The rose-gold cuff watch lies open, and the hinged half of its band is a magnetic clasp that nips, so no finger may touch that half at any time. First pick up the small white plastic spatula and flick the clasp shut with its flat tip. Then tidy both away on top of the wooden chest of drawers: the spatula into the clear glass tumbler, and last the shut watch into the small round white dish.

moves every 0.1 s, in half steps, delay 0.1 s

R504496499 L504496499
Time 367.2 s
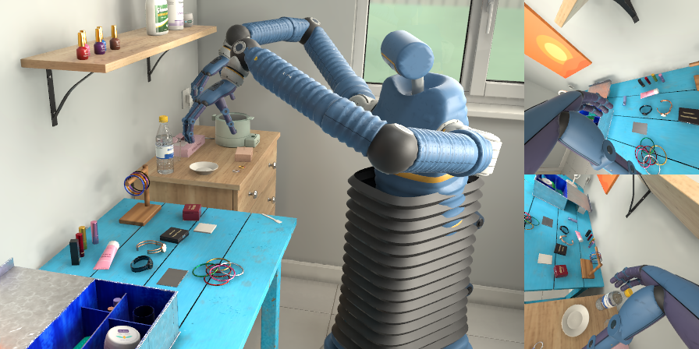C520 R459612762500600500415500448116t515473639i523611642m506611642r489611637e550564876 L465606635500600500585500552116t515527639i523389642m506389642r490388637e576593571

Lm500502500
Li497500500m499521499r500512501
Li494500500m498554482r499551491
Li493500500m500568458r500573464
Li495500500m502552443r502563437
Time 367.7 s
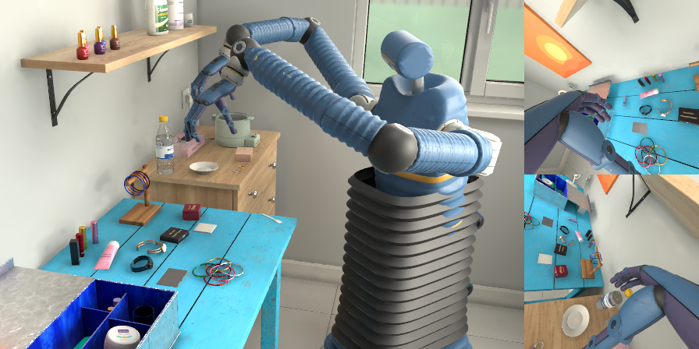C520 R459612762500600500415500448116t515473639i523611642m506611642r489611637e550564876 L465606635500600500585500552103t515527639i519389642m504429633r489422635e576593571

Lr502530444
Lr502507470
Lm500501494r501501492
Lr500500497
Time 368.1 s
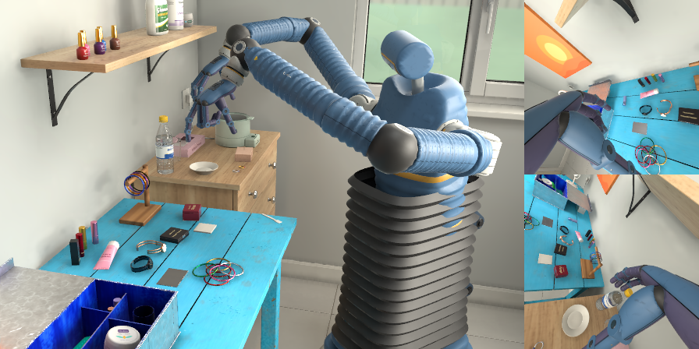C520 R459612762500600500415500448116t515473639i523611642m506611642r489611637e550564876 L465606635500600500585500552085t515527639i515389642m507466583r491469573e576593571

Ri499500500m500498500
Ri497500500m499475498r500488501
Ri495500500m499442479r499450491
Ri493500500m500432453r500427464
Rm501452449r502437437
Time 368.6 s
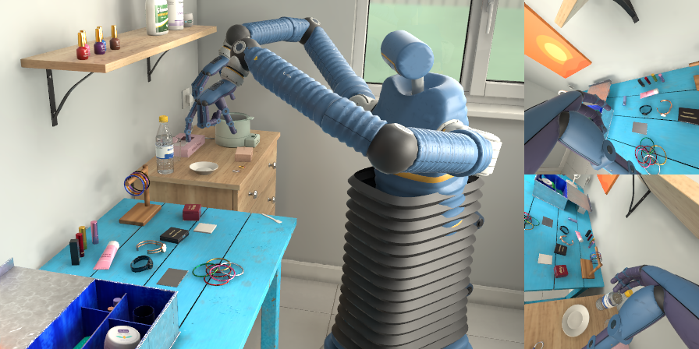C520 R459612762500600500415500448109t515473639i520611642m505583638r489594638e550564876 L465606635500600500585500552085t515527639i515389642m506466581r491469570e576593571

Rm502480461r502470444
hold
Rm500499492r501500491
Rt500501500 Lt500499500i500501500
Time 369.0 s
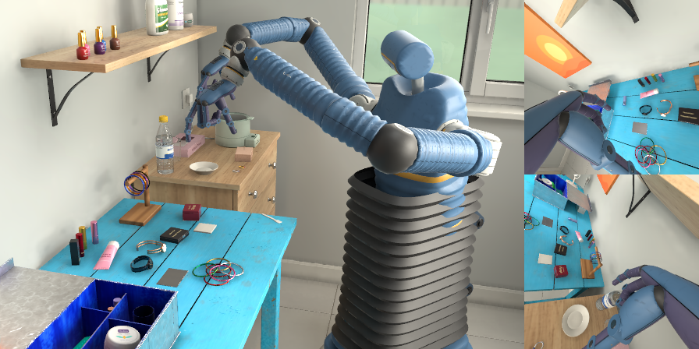C520 R459612762500600500415500448085t515473639i515611642m507534584r491532573e550564876 L465606635500600500585500552085t515527639i515389642m506466581r491469570e576593571

R506500497500504498500t500504502i500496500m500500498r500500499 L509506506500504500500t500496501i500504500
R509506492499510494500t500507503i500493500 L518518521500510500500t500493502i500507500
R514514487500516488500t500510502i500490500 L526530532500516500500t500491502i500510500
R517522483499522484500t500510501i500490500 L531538539500522500500t500490502i500510500
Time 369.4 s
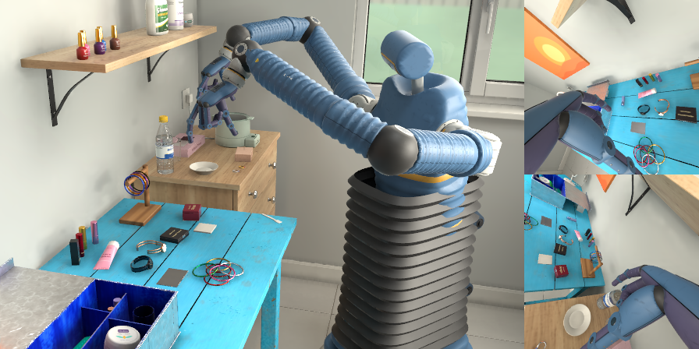C520 R460613762502600499413502451079t515477640i515607642m507534580r491532571e550562875 L467608637500600500587500549079t515524639i515393642m506466581r491469570e576595570

R521526478498526480500t500508503i500489500 L532544543500524500500t500491504i500511500
R521528478498528478500t500510500i500489500 L532544545502522500500t500489501i500511500
R523530480498528478500t500510500i500489500 L534542545502522498500t500488500i500511500e499528494
R523530480498528478500t500505498i500489500 L534542545500524498500t500489499i500511500e497526496
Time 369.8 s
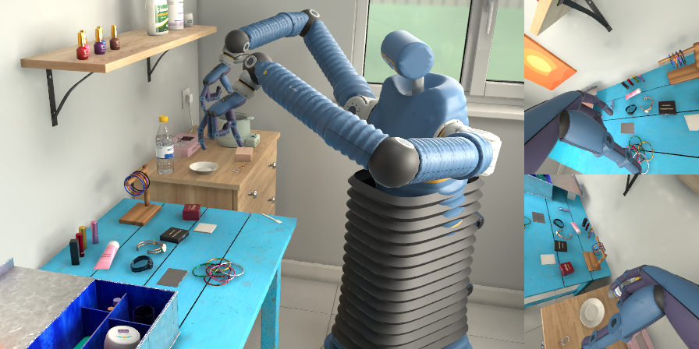C520 R464619757516599497407514467061t515488643i515593642m507534580r491532571e548554869 L473618646500600500594500534060t515511644i515407642m506466581r491469570e577602567

R523530480498528478500t500503499i500489500 L534542545500524500500i500511500e497530496
R521530480498528478500t500505501i500489500 L532544545502522500500i500511500
R523530480498528478500t500507499i500489500 L534542545502522500500i500511500
R523532480498528478500t500508499i500489500 L534544545502524498500t500496498i500511500
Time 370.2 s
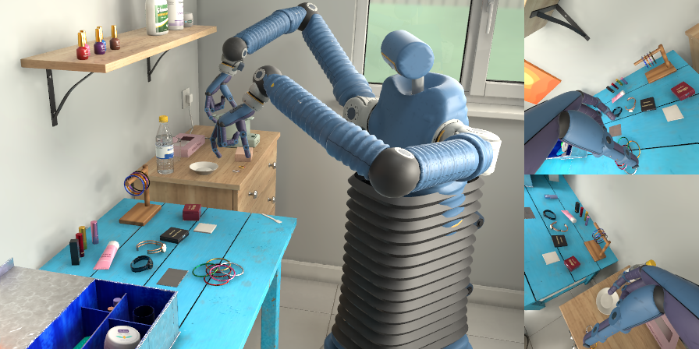C520 R469626753531595490405530487049t515493644i515579642m507534580r491532571e545547862 L480628656501600499598499518045t515503645i515421642m506466581r491469570e577607566

R523530480498528480500t500506500i500489500 L532542545502524498500t500496500i500505500
R523528482498528480500t500507501i500489500 L532542545500522500500t500493500i500505500
R523528482498528478500t500510501i500495500e476484466 L534544545500522500500t500491501e494530501
R523530482498528478500t499511501i500495500 L534542545502522500500t499489501e492530503
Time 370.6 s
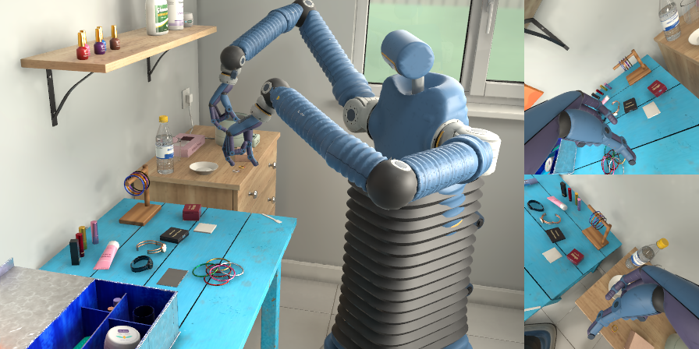C520 R474633748543589482411544506032t516503643i515565642m507535580r491532571e541543856 L486638666501600499600499501035t516498643i515430642m506466581r491469570e576614566

R523532480498528478500t499512501i500496500 L534542545502522498500t499499500i500502499e492530503
R523532480498528478500t499512501 L534544545500524498500t499497501i500504499m500501497r500499498
R523530482498528478500t499512500i500498500 L532542545500524500500t499498500i500499500m500501500r501500500
R527532483498530478500t499502500i500496499m500498500r500500499 L532548543502522500500t499495500r500500501
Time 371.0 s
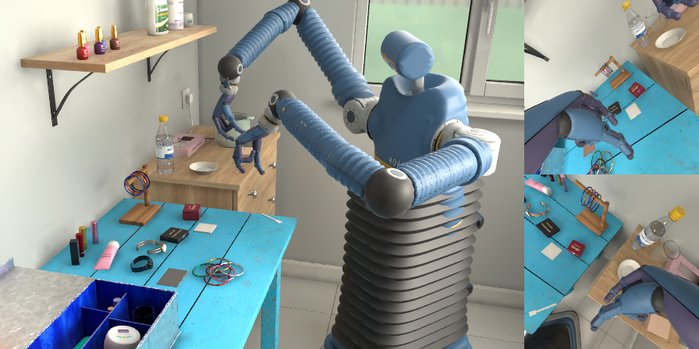C520 R479640743552580470422559523019t516514644i515560642m507536580r491532571e537541850 L493647676502600499599498484028t516492644i515434641m506465580r491469570e575619566

R529534483496530478500t498502500m500498497r500500496 L530548541502520500500
R531534482497528480500t498501500i500501500m500498501r500499500 L529550538500520500500t499495500
R534538486495528481500t499505500i500502500r500500501 L529552536500518500500t499498501i500502500r500500499
R538538487491528481500 L526554534500518498500t499497500i500504499m501501497r500499497
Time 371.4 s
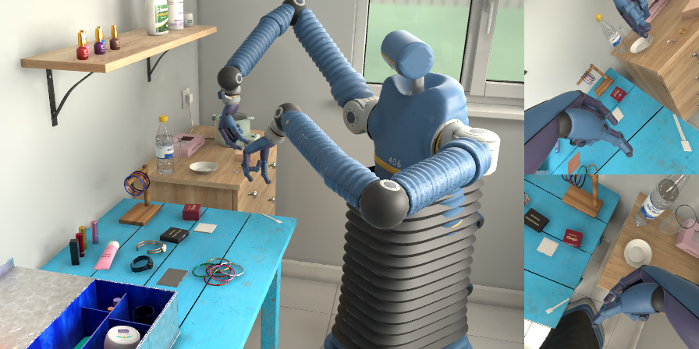C520 R485648739556571457440571537015t516517645i515557642m506535579r491532568e533541847 L499659685502600499595498468025t516488644i515432642m506465580r491469571e573628568

R543542488489530482500t499505500 L526556534500518498500i499500500m500501500r501500500e492538510
R547544490489530484500t498505500 L524558532502516500500t499496500i500502499m500501499r500500499e494538509
R551546491487530484500t499503500i500498499m500499500r500500499e493524516 L521558529502514500500t499499500i500498501m500501501r500501502
R553546491485530486500t499503500i500496499m500499497r500500497 L521558527500514500500t499498500
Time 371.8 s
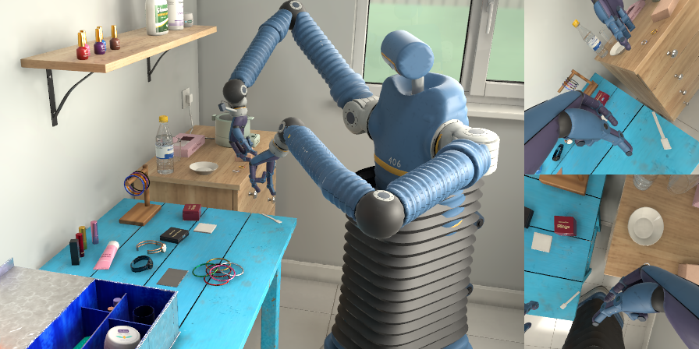C520 R493657736554559440459581542012t516520645i515559642m506535580r491532571e531546850 L504671692503600498590497456023t516487644i515434642m506464580r492468570e572635569

R552544493486528488500t499502500i500501501m500499500r501500500 L518552521500512500500i500498501r500500501
R550542493486526490500t499503500i499500500 L515542516500508500500
R542534495488520492500t499504500i500499500m500499498r500500499 L510524510500504500500
R532522496493514493500t499502500i500501500m500499501r499500501 L505506503
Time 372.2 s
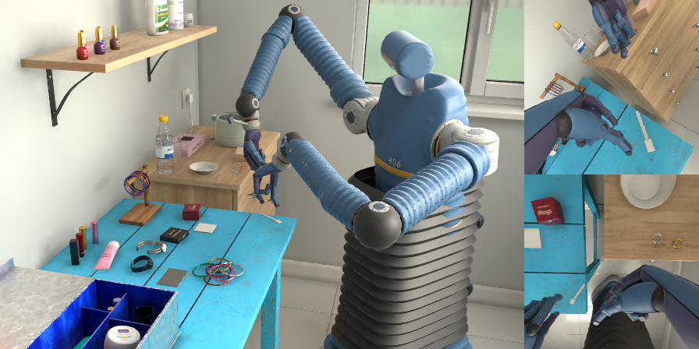C520 R503667733544547423475588540011t516521645i515559642m506536579r492532570e532550855 L507683697503600498586496449023t516486644i515433642m506464580r491469571e571643571

R518512499495510497500t498503500i500498500m500499500r499500500 L502498500
R510502498t498501500i499502501m500499501r500500502
R504498499500500500500
hold
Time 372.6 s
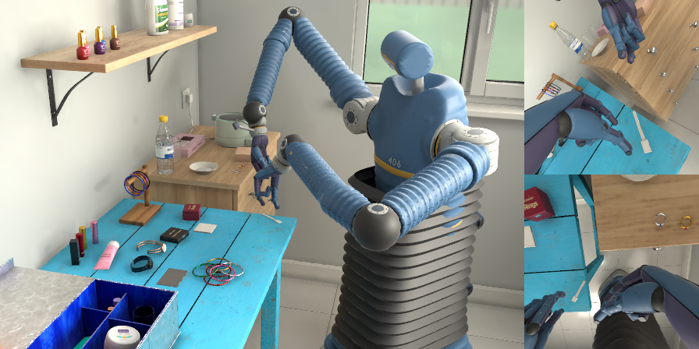C520 R507670732539542418481591538009t516523645i515558642m506536579r491532570e532552856 L508684697503600498586496448023t516486644i515433642m506464580r491469571e571644571

hold
hold
Rt499501499m500499501
R504494499 L504494499
hold
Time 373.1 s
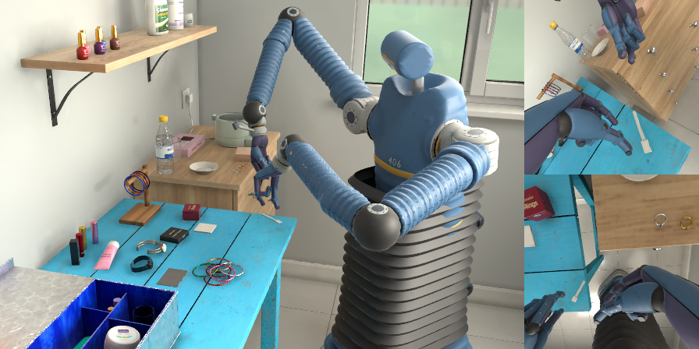C520 R507670732540542419481591538011t516522644i515560643m506536580r491532571e531552857 L508684697503600498586496448023t516486644i515433642m506464580r491469571e571644571

R504494499m500499501
hold
Rm500499501
hold
L504500499
Rm500499501 L504504501
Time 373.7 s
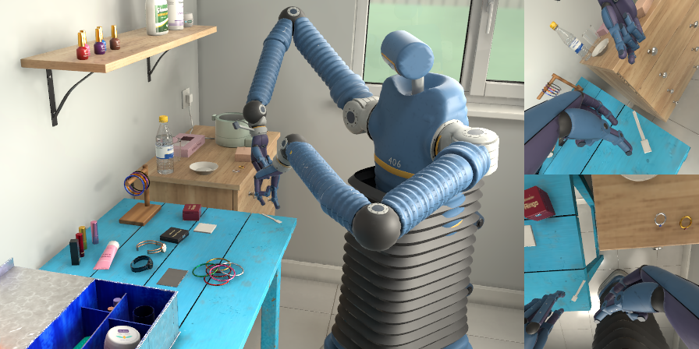C520 R507670732540542419481591538009t516524644i515560643m506536580r491532571e532552857 L508684697503600498586496448023t516486644i515433642m506464580r491469571e571644571

Rt499499499 L505506503
L505508503
Rm500499501 L504508501
L504506501
